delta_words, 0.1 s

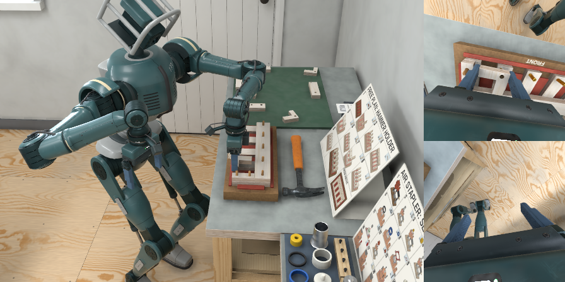R -224 857 1086, 0 100 0, -59 0 -81, 110. L 54 951 1264, 1 100 0, 13 0 99, 62. Base. Camera 1899, -2 56 83, 100 3 0

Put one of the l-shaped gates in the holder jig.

R right 0 L down 5 away 1 close 9
